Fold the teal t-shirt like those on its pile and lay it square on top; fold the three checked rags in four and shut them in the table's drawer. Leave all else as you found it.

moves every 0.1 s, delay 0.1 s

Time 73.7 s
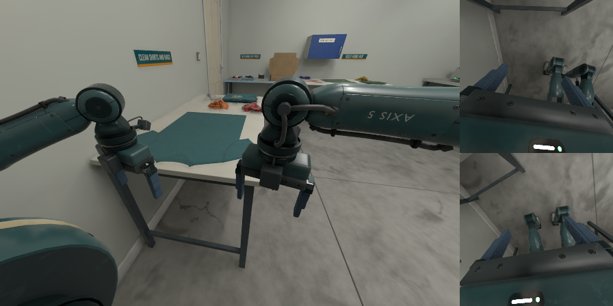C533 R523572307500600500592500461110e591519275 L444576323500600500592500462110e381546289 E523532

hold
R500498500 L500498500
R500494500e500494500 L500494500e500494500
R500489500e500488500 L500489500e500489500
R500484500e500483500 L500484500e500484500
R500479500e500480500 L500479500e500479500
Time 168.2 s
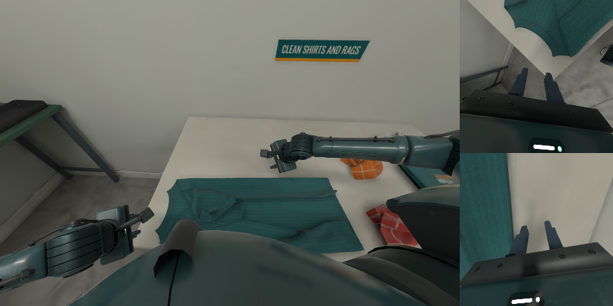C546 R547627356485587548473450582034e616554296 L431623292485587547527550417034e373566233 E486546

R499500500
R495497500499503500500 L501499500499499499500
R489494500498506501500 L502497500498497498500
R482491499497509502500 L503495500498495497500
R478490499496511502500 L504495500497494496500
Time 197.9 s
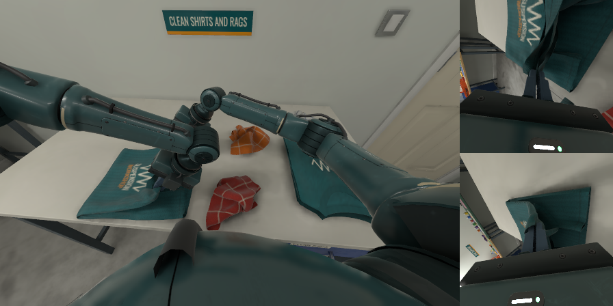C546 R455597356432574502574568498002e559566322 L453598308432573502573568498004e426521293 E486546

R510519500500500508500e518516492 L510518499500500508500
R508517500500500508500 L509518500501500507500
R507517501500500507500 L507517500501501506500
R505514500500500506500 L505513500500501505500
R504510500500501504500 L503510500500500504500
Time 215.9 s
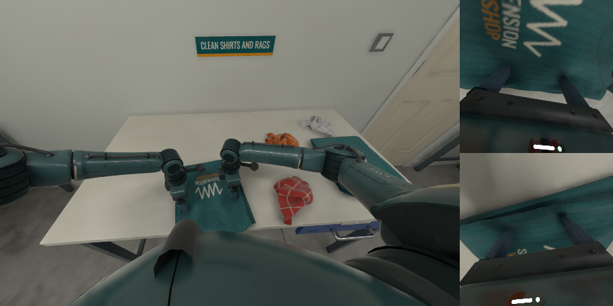C546 R504645335499600500519500402100e575580313 L457644326500600501519501402099e405553286 E486546

R503503480500509500500 L500503495499509500500
R503503484499507500500 L500503496500507500500
R502503490499504500500 L500502497500504500500
R501503495500502499500 L500502498499502500500
hold
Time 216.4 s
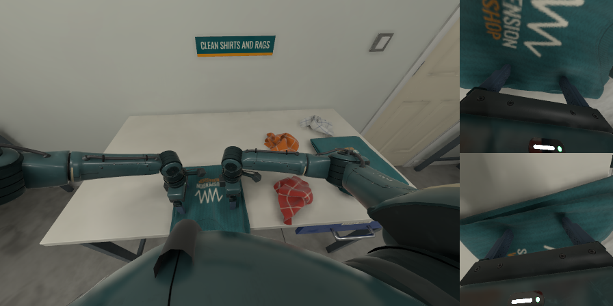C546 R505645327499600500507500400100e577582311 L457644324500600501507501400099e404553286 E486546

L500503499
hold
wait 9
R501497498500499500495 L500498499500500500495
R501492498500498500490 L499492498500500500490
R501485499500497500490 L499485499499500500490
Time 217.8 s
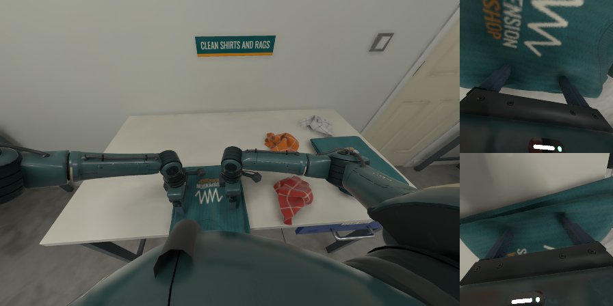C546 R505644327500600500508500400096e578582311 L457644324500600500507500400095e404553285 E486546

R501478500500497500490 L499479499499500500490
R502476500500496500490 L499477500500500500490
R501477499499496500482 L499478499500500500480
R501481500500497500500 L499482499
R501486500500498500500 L499487499
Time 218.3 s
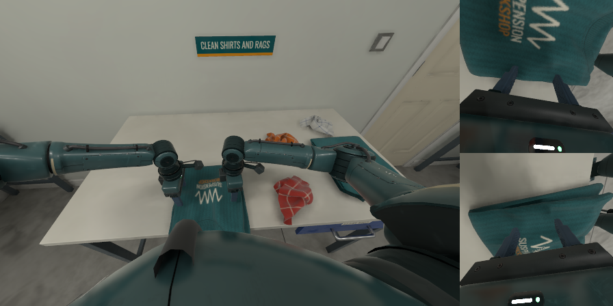C546 R505633326500600500514500401069e579578313 L457633323500600500507500400069e401547284 E486546

R501493499 L499493500
hold
R500500500
hold
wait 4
B497501498
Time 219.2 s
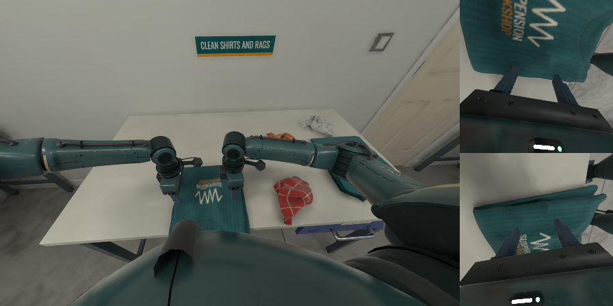C546 R506630326500600500515500401069e579577313 L456630323500600500507500400069e400545284 E486546

B487505493
B474511486
B461517479
B452521474
B447524470
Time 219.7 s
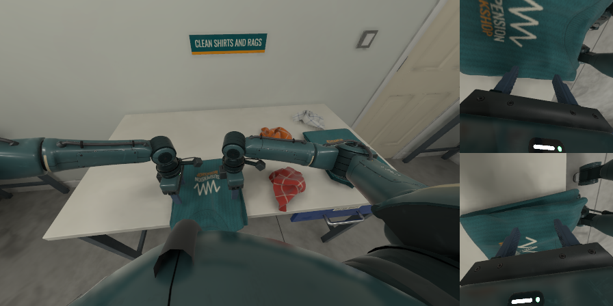C546 R506630326500600500515500401069e579577317 L457630323500600500507500400069e400545285 E486546

B445525469
B447524471
B453521475
B463516479
B475511485
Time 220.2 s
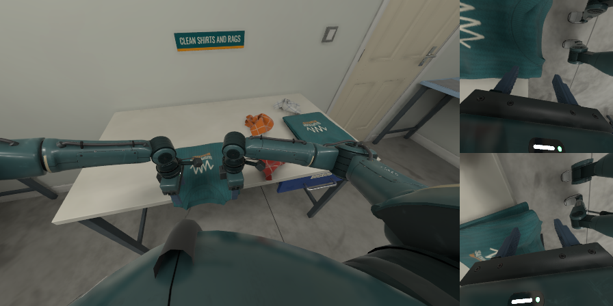C546 R506630326500600500515500401069e579577317 L457630323500600500507500400069e400545286 E486546

B489505493
hold
hold
hold
hold
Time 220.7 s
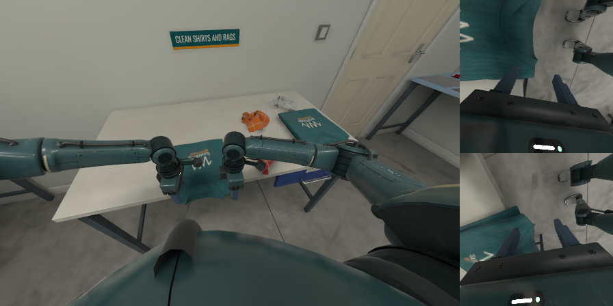C546 R506630326500600500515500401069e579577313 L456630323500600500507500400069e400545283 E486546

hold
hold
R501500500500497500500 L500500499
R501500499501493500500 L499500497501499500500
R502500498501489499500 L498499495503498500500
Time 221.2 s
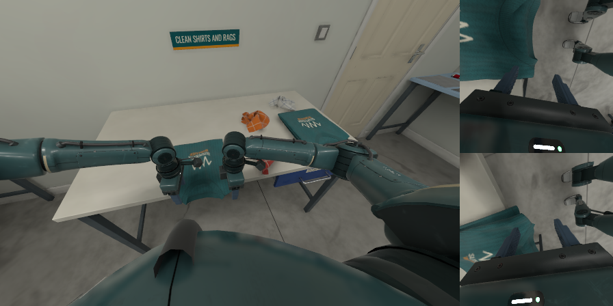C546 R506630326500600500517500401069e579577313 L457630323500600500507500400069e400545284 E486546

R503500497502486499500 L498499494503498500500
R504499497502483499500 L498500493503498501500
R504499497502482499497 L498500493503498501497
R503500497502482499500 L498499494503498501500
R502500497502482499500 L498499494503498500500
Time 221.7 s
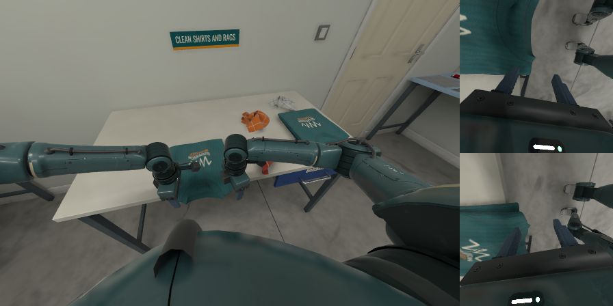C546 R507630325501600503542502409066e581575314 L456630320499600505510505401066e397545282 E486546

R503499498502482499500 L497500493503498500500
R503499498501482499500 L497500494504498501500
R503500497501482499500 L498500494504498501500
R503500497502482500497e503492502 L499500494503497501497
R502500497502482500500 L498500494503497500500
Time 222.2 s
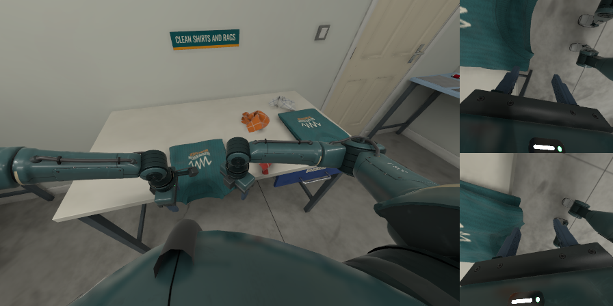C546 R509630323501600507572504431066e583574314 L454630316498599512514512402066e394544279 E486546

R502500497502482499500 L498499494503498500500
R503500497502482499500 L498499494503498500500
R502500498502482499500 L499500495504498501500
R502500498502482499500 L499500495504498501500
R501500497502482499497 L499500495503498501497
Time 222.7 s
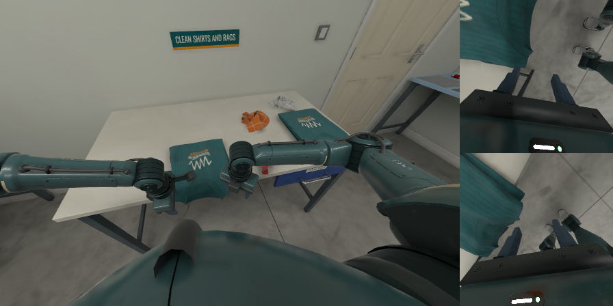C546 R510630322500599510591505459063e585571314 L453630313496598518518519404063e392544278 E486546

R501500497502482499500 L498500495503498501500
R501500498502482499500 L499500495503498500500
R502500498502482499500 L499500495503497500500
R501500498502482499500 L499500495504498501500
R501500498504483498500 L499500496505499502500
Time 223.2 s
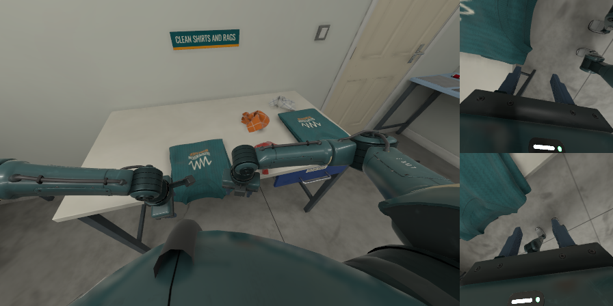C546 R511630320497599514600504492060e587569314 L453629310494597524522525406060e391545276 E486546

R501500499507484496500 L499500497506499502500e500501500
R501500499508485495500 L499501497507500502500
R501501499508485495500 L500501497508500501500
R501502499508484495500 L499502497508500501500
R501501499508485496500e496495504 L499501497507500502500
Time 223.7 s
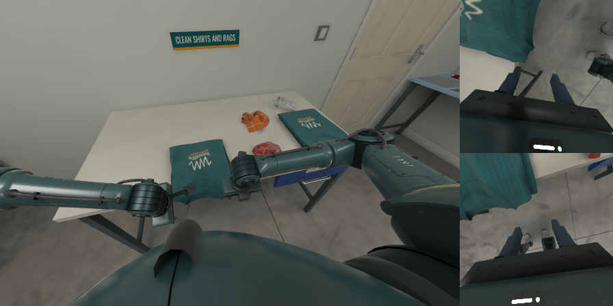C546 R511630320499597525598495521060e585568315 L452630309491593536522537410060e391547276 E486546

R501501499505491497500 L500501498504500501500
hold
hold
hold
R500501500503494498500 L500501499503500501500e502500502
R500502500507487496500 L499502498506500502500
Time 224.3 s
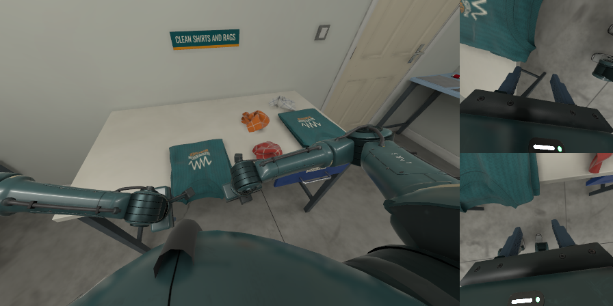C546 R511630320500595531594490531060e584566316 L452630308490591541522542412060e390548275 E486546

R500503499509484496500 L499503497508500502500
R501503498509485496500 L499503497508500502500
R501503499508485495500 L500503497507500502500
R500503500508484495500 L500503498507500502500
R500504500508484495500 L500503498508500502500
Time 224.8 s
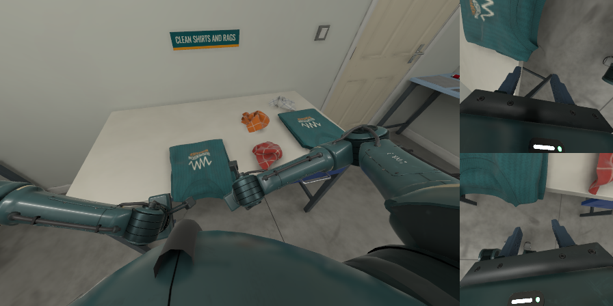C546 R512632319497590544582477552060e583566317 L452632307487585552520553418060e391552276 E486546

R500504499508485495500 L500503499508500502500
R499503499508485495500 L500504499508500501500
R499503500509484496500 L499504499508500501500e501514497
R499504500509484496500e498496502 L499504499507500502500e500517495
R499504500509485495500 L499504500507500502500e500519493
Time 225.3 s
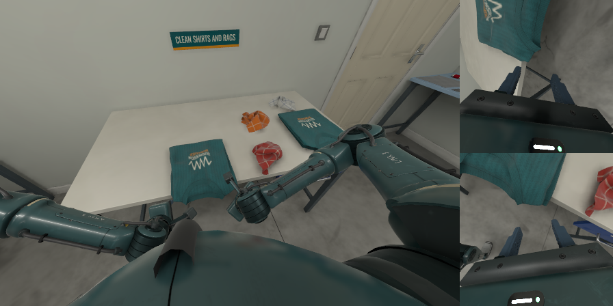C546 R511633319490583555561461569060e582566317 L452634306485576564518565426060e393559276 E486546

R499504501510488494500 L500504501509500502500e500521492
R500504502512491493500 L500504501510500502500e501523491
R500505502514493492500 L500504501510500502500e503521492
R499506501515493492500 L500505501511500503500e503521492
R499506501515493492500e485517497 L500505501511500503500e503522489
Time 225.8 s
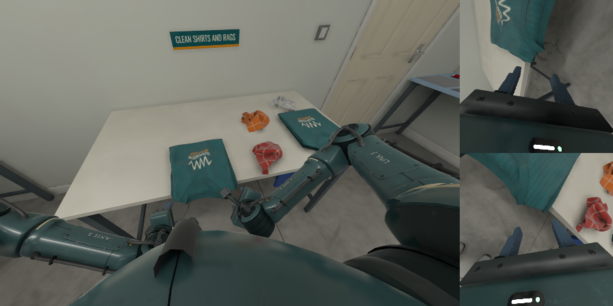C546 R511635320487571569540440570060e577567319 L451635306482564575515577438060e393569271 E486546

R499506502515493492500e491521493 L500506501510500502500e502523486
R499507502515493492500e494523491 L500507501511500502500e502523485
R498507501515493492500e494522490 L500508501511500503500e503523485
R497508501515493492500e494521490 L500508501511500503500e504522485
R497508501515493493500e495520489 L500507501510500502500e504520484
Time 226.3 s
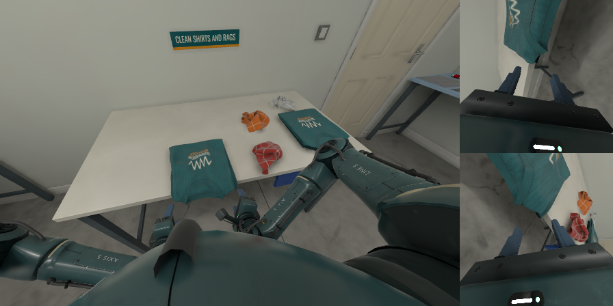C546 R510639320486554583523420556060e571578315 L451639307480549585512587453060e395581265 E486546

R498509501515493493500e497519489 L500508501510500502500e505520484
R497509500515493492500e497518488 L500509501511500502500e506519484
R497509500514493492500e498517488 L500509501510500502500e507517487
R497508501512494493500e500515489 L500508500509500502500e507514490
R498506501510495495500e500512491 L500506500507500502500e506511491
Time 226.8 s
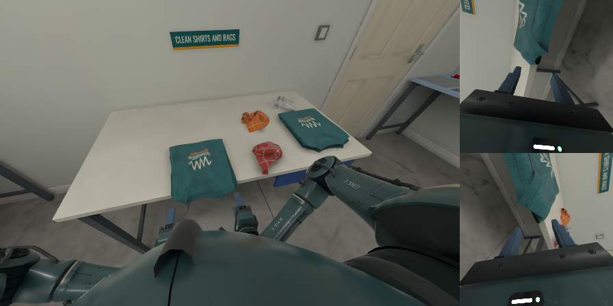C546 R509644321480530593502405531060e569588309 L451644307478529593507596472060e398592257 E486546

R498504500507497497500e500508493 L500505500505500501500e504508492
R499503499504498498500e500505496 L500503500503500501500
hold
L500500500500500500500
hold
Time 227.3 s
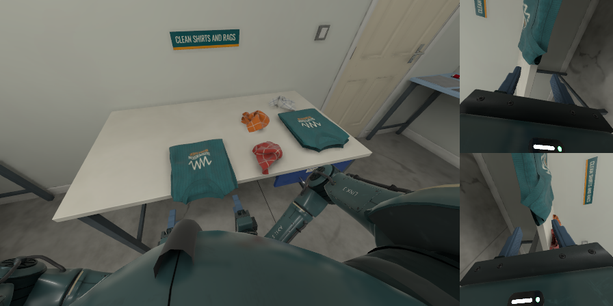C546 R508646321477520595495402520060e569592306 L451646307477521595505598480060e400595254 E486546

hold
hold
R500500501 L500500501
hold
R500500501
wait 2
R499501504501500500504 L499501504501500500504
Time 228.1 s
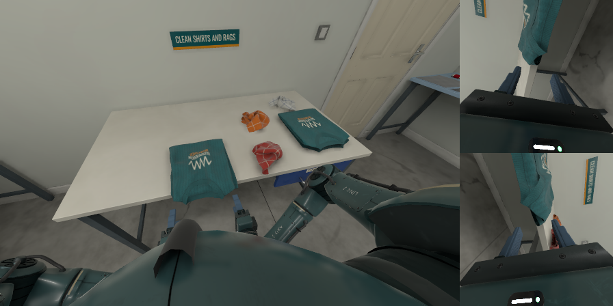C546 R508646321477521595495402520060e569591306 L451646307477521595505598480060e400595254 E486546

R497502508502500501512e502503496 L499502509502500500512
R495503513503500501500e505506493 L499503514503500501500
R495504516503500501506e506507492 L499504517503500501508
R494503519503500501500e505506494 L498503520503500501500
R494501520503500500500e504504495 L497501521503500501500
